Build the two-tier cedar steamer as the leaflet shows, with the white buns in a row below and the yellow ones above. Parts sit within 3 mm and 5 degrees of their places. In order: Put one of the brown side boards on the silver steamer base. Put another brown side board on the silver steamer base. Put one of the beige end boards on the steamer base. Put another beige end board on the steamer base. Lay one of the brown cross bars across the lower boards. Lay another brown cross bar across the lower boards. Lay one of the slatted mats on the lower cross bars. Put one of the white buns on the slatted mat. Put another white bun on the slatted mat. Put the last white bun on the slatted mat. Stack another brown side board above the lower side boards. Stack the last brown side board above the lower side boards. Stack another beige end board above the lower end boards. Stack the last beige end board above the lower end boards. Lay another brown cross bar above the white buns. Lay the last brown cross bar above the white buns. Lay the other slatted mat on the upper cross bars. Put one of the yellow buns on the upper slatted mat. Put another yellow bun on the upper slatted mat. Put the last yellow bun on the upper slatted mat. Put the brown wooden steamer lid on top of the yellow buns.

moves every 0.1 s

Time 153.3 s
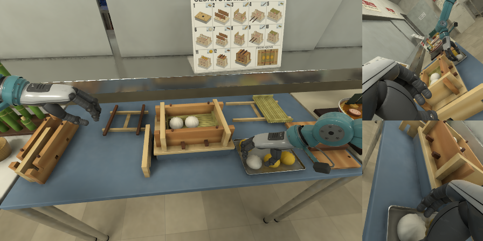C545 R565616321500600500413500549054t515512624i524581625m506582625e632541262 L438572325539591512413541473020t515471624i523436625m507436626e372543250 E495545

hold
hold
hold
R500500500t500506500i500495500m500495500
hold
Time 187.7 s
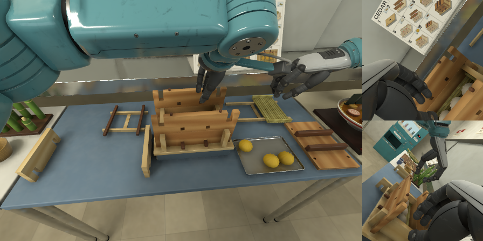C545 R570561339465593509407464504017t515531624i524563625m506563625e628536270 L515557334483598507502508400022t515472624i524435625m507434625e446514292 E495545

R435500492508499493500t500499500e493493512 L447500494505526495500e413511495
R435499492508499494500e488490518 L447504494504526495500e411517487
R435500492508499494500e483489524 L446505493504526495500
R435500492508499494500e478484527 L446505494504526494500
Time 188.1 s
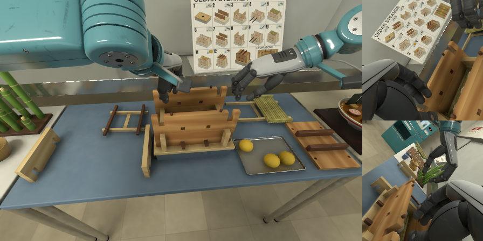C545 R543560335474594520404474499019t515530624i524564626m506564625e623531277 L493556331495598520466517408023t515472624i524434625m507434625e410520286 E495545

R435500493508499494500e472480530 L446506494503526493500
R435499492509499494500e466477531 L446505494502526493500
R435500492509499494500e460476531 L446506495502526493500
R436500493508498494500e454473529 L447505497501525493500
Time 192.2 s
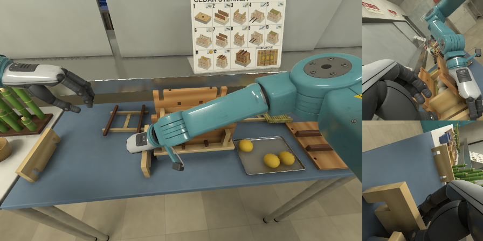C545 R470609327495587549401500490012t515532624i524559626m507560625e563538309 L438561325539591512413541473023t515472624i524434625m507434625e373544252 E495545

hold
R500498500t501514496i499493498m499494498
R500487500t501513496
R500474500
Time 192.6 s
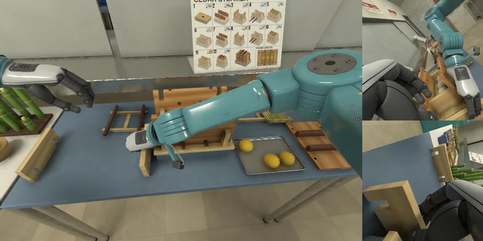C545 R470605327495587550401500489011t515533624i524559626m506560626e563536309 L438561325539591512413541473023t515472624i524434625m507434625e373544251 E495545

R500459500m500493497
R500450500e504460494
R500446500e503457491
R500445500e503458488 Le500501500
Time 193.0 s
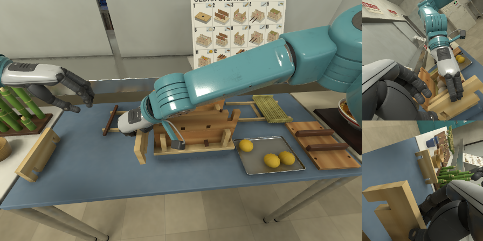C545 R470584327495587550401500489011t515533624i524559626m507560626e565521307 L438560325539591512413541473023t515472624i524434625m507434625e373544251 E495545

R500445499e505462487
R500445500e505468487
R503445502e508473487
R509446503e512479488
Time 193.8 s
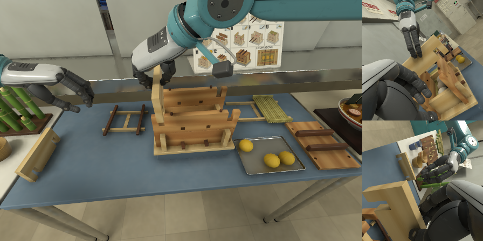C545 R489548333493586550401499488011t515533624i524559626m507560626e583505297 L438560325539591512413541473023t515472624i524434625m507434625e373544251 E495545

R562500519500499501500e553521487
R562501519e549522484
R562501520500500501500e544523482
R561501520e539523481
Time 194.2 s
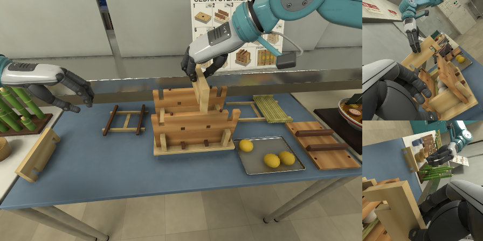C545 R515548341491586550401496488011t515533624i524559626m507560626e604514291 L438560325539591512413541473023t515472624i524434625m507434625e373544251 E495545

R560505519499499501500e533522481
R555509517
R539515512500500500500
R520518507
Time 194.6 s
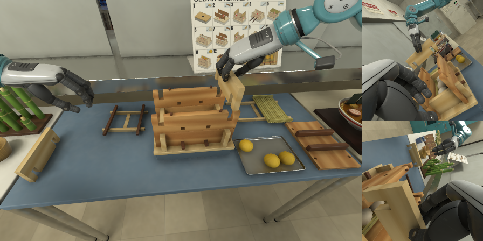C545 R535553347489586549401495487011t515533624i524559626m507560626e616523284 L438560325539591512413541473023t515472624i524434625m507434625e373544251 E495545

R507513503
hold
hold
hold
R499501499
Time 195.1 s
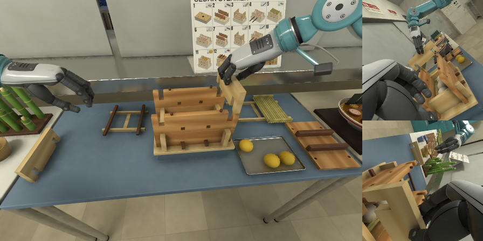C545 R536555348490586550401496487011t515533624i524559626m507560626e617525283 L438560325539591512413541473023t515472624i524434625m507434625e373544251 E495545

R499503500501501501500
R500505500501501502500
R501506500501501502500
R500506500
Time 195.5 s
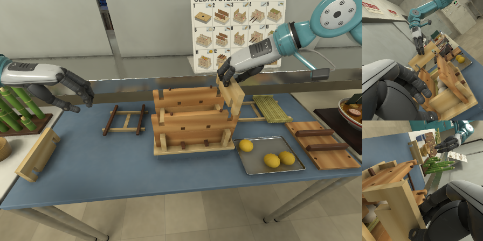C545 R536557348489586551401494488011t515533624i524559626m507560626e618526283 L438560325539591512413541473023t515472624i524434625m507434625e373544251 E495545

R500506500
R500506500
R500506500
R500505500
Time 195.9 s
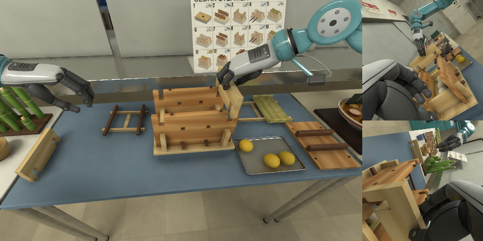C545 R536559348488585551401493488011t515533624i524559626m507560626e618527282 L438560325539591512413541473023t515472624i524434625m507434625e373544251 E495545

R500505500
R500506500
R500506500
R500505500
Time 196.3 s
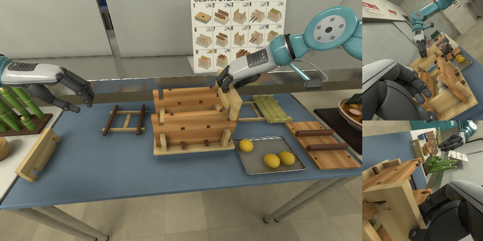C545 R536562348488585551401494488011t515533624i524559626m507560626e618528282 L438560325539591512413541473023t515472624i524434625m507434625e373544251 E495545

R500505499
R500506499
R500506500
R500505500
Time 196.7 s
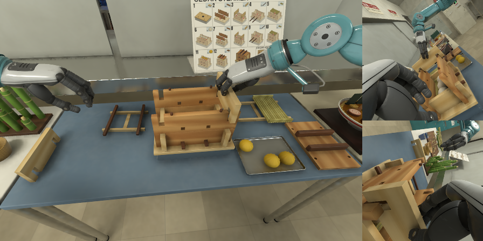C545 R536564348488585551401494488011t515533624i524559626m507560626e619529282 L438560325539591512413541473023t515472624i524434625m507434625e373544251 E495545

R500505500
R500506500
R500506500e501500499
R500506500e501500499
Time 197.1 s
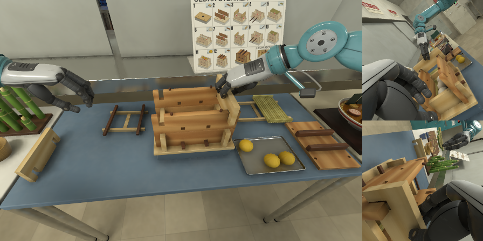C545 R536567348488585551401494488011t515533624i524559626m507560626e619530282 L438560325539591512413541473023t515472624i524434625m507434625e373544251 E495545

R500505500e501500499
R500506500e500501500
R500505500
R500506500
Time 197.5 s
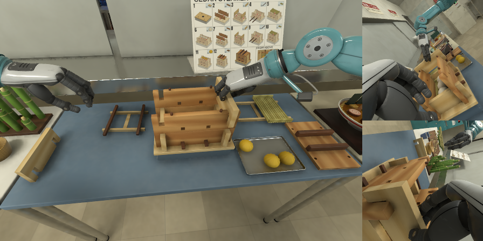C545 R536569348488585551401494488011t515533624i524559626m507560626e619530282 L438560325539591512413541473023t515472624i524434625m507434625e373544251 E495545

R500506500
R500505500
R500505500
R500506500
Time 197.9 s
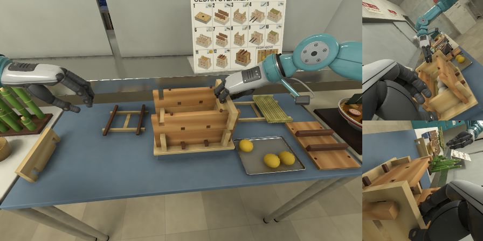C545 R536572348488585551401494488011t515533624i524559626m507560626e619531283 L438560325539591512413541473023t515472624i524434625m507434625e373544252 E495545

R500506500
R500506500
R500505499
R500505499
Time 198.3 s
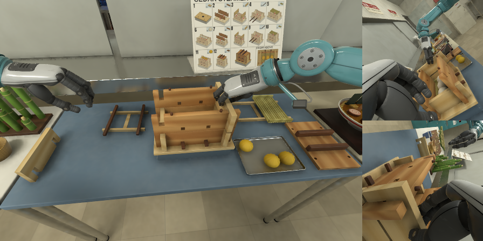C545 R536574348488585551401494488011t515533624i524559626m507560626e619532283 L438560325539591512413541473023t515472624i524434625m507434625e373544251 E495545

R500505500
R500505500
hold
Rt502512496i498492497
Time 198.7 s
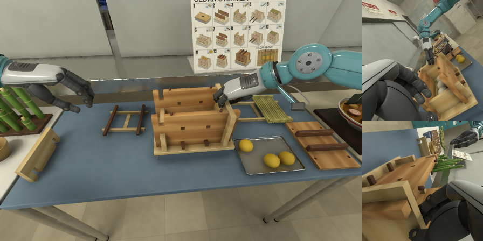C545 R536576348488585551401493488011t515533624i524559626m507560625e619533283 L438560325539591512413541473023t515472624i524434625m507434625e373544252 E495545

hold
hold
R500502500t501507498i500496499m499496498 L487509500501501503500
Rt500501500i501500500m500499500 L472518500502502507500
Rt500499500i500501500m500501500 L458527500503503510500
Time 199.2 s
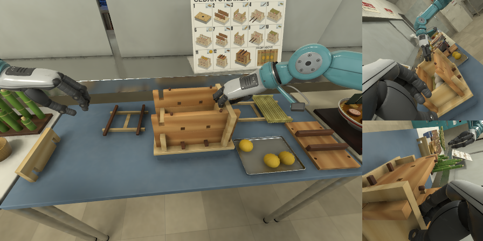C545 R536576348488585551401493488012t515532624i524559626m506559625e619533283 L432564325535593513411537475023t515472624i524434625m507434625e372545250 E495545

Rt500499500i500502500m500502500 L450532501504504511500
Rt500499500i500503500m500503500 L446535501504504512500
R500498500t500498500i500503500m500503500 L445535500504503513500e497501492
R500488500t501493500i500509500m500508500 L446536500504503513500e498500494
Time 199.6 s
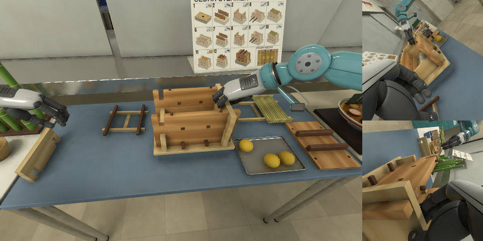C545 R536576348488585551401494488017t515530624i524562626m507562625e619533283 L410579325520596517404523482023t515472624i524434625m507434625e371546246 E495545

R500475500500500501500 L446536500505504513500
R501462500t500496500 L446536500505504513500
R504455500499500501500t500499500e499484498 L448534500505503512500
R515456499495501502500e502486494 L457528500504502510500
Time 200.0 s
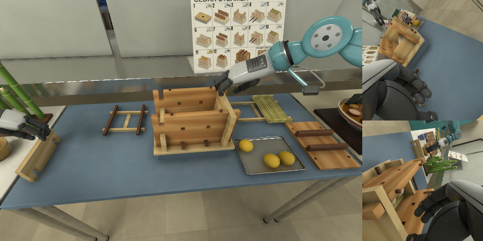C545 R537562348487586550401492488030t515524624i524570626m507569625e619528282 L386594325504597523401507488023t515472624i524434625m507434625e371548245 E495545

R529464497491501505500e507494489 L469520500503502508500
R544482495487502508500e513505484 L484511500
R553499493484502510500e516512481
R557509493482502511500e514513483
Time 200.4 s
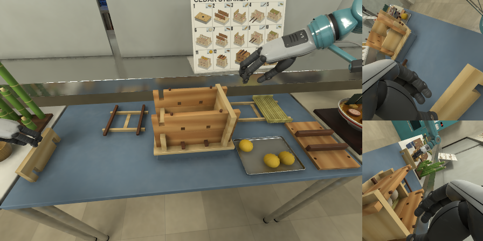C545 R553553345479591535402480493030t515524624i524570626m507569625e624529276 L377600325498597526401501490023t515472624i524434625m507434625e371549246 E495545

R557512493482502511500
R557513493483502511500
R556513493483502510500
R546512494486502508500
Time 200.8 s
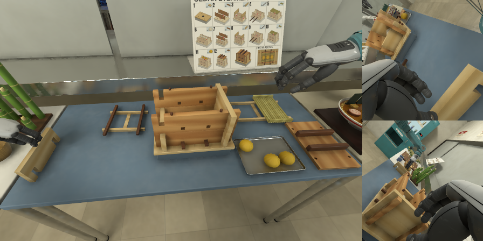C545 R577558341465593512407464503030t515524624i524570626m507569625e628534270 L377599325498597526401500490023t515472624i524434625m507434625e371549246 E495545

R533509496490502506500
R517505498494501503500
hold
R500501500
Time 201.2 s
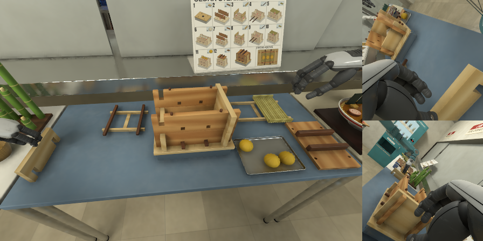C545 R586560340459591504409459508030t515524624i524570626m507569625e628536270 L377599325498597526401500490023t515472624i524434625m507434625e371549246 E495545

hold
L500501500
L501506500
L501513500
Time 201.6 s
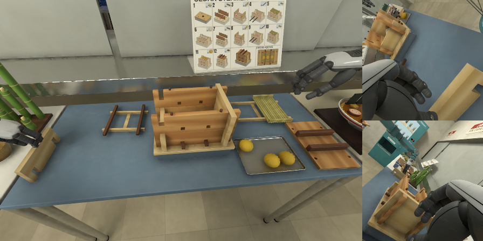C545 R586560340459591504409459508030t515524624i524570626m507569625e628536270 L378601325498597526401500490023t515472624i524434625m507434625e371549246 E495545

L501521500
L500526500
L500518500
hold
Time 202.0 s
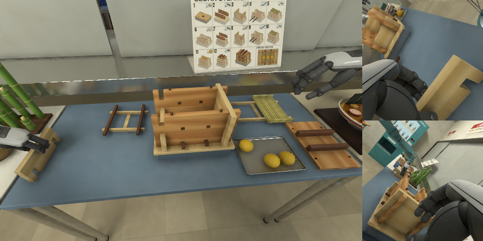C545 R586560340460591504409459508030t515524624i524570626m507569625e628536270 L378609325498597526401500490023t515472624i524434625m507434625e372552247 E495545

hold
hold
Lt501497500i500503500m500503500
Lt501495500i500505500m500505500
Li500505500m500505500
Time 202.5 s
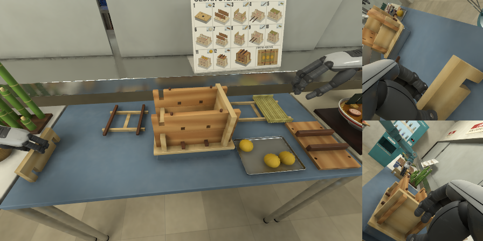C545 R586560340460591504409459508030t515524624i524570626m507569625e628536270 L378609325498597526401500490016t515469624i524437626m507438625e372553247 E495545

Lt500496500i500505500m500505500
Lt500501500i500505500m500506500
Lt500498499i500501499m500502499
Lt501492498i499502499m499502498
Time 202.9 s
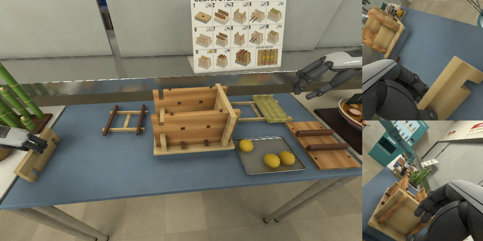C545 R586560340460591504409459508030t515524624i524570626m507569625e628536270 L378609325498597526401500490014t515469625i524441625m507441626e372552247 E495545

Lt501486496i499503499m499503498
L500498500t501486496i499505499m499505498
L501487500t501487496i499507498m500506497
L505474501m500507497
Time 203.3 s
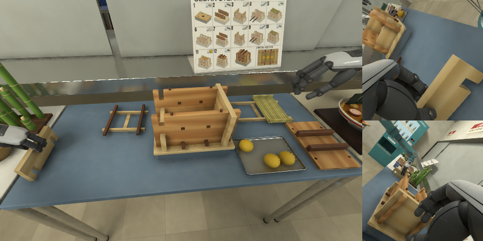C545 R586560340460591504409459508030t515524624i524570626m507569625e628536270 L378606325498597526401500490011t515466624i524440626m506440625e372552246 E495545

L520466504e497485498
L537464507e498486499
L549467509
L554472510
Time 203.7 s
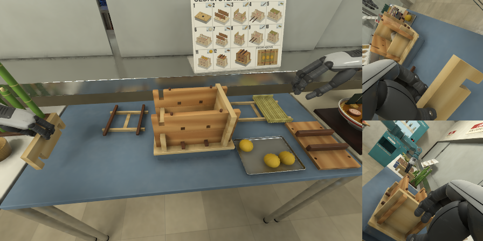C545 R586560340460591504409459508030t515524624i524570626m507569625e628536271 L391593328497597526401500490011t515466624i524440626m507440625e371547246 E495545

L556473511
L557473511500500499500
L556474510e509493520
L556474510e512490525
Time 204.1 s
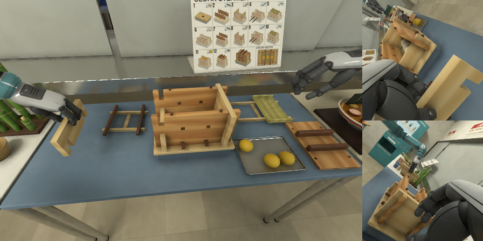C545 R586560340460591504409459508030t515524624i524570626m507569625e628536271 L418580333497597526401500490011t515467624i524440626m507440625e374545254 E495545

L556474510
L556474510
L556474510
L556473510
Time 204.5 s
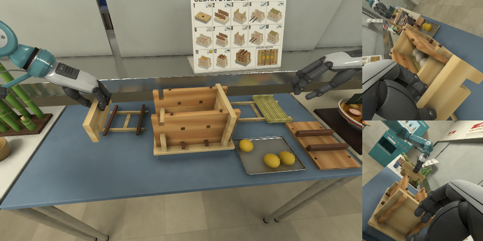C545 R586560340460591504409459508030t515524624i524570626m507569625e628536271 L442569338498597525401500490011t515467624i524440626m507440625e382541266 E495545

L556473510501500499500e527485530
L556474511e530482529
L556474510500500499500e534482529
L556475510e538484528
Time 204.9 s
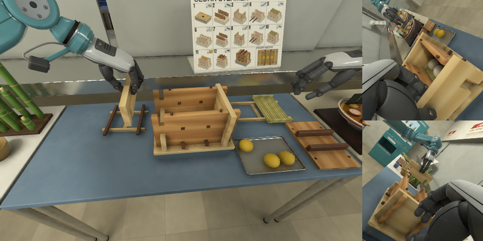C545 R586560340460591504409459508030t515524624i524570626m507569625e628535270 L467558342498597525401501490011t515467624i524440626m507440625e395534280 E495545

L555478511e541484525
L551484510501501499500e540486521
L534500505
L515513502
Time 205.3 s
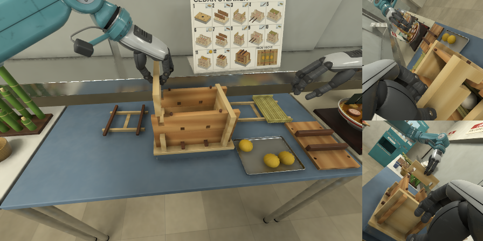C545 R585561340459591504409459508030t515524624i524570626m507569625e627536271 L484555346499597526400501490011t515467624i524440626m507440625e410529289 E495545

L503513501
hold
hold
hold
Rt500498500i500502500m500503500
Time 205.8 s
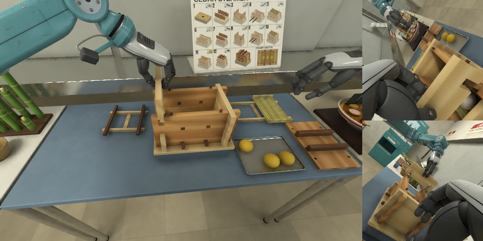C545 R586560340459591504409459508030t515524624i524570626m507569625e628536271 L485557346499597526400502490011t515467624i524440626m507440625e410531289 E495545

Rt500492500i500508500m500508500 L499502500499500499500
Rt500487500i500513500m500513500 L499505500498501499500
Rt500483500i500516500m500516500 L500506500
Rt500482500i500517500m500517500 L501505500
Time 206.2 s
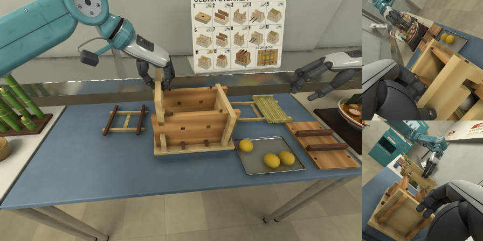C545 R586560340460591504409459508055t515512624i524583626m507582626e628536271 L485559346501597524400503491011t515467624i524440626m507440625e410532289 E495545

Rt500482500i499515500m500518500 L500505500
Rt501485500i499516499m500518500 L500505500
Rt500487498i500512498 L500506500
L500506500
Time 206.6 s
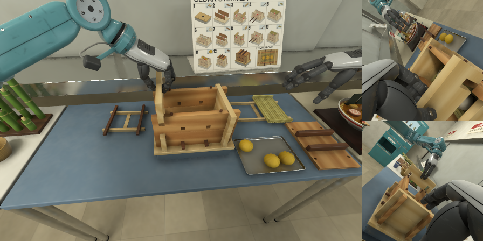C545 R586560340460591504409459508094t515493624i524602625m507602626e628536271 L485561346501597524400503491011t515467624i524440626m507440625e410534289 E495545

L499505500
L500505500
L500505500
L500505500
